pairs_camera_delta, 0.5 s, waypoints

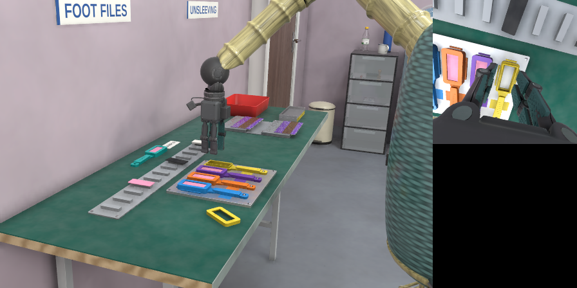R -11 5 1440, -3 96 29, 41 -25 88, 40. Camera 503, 3 -96 -29

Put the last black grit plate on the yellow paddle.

position x=-112 y=-1 z=+34 rotation rx=+0.0 ry=+3.3 rz=+1.4
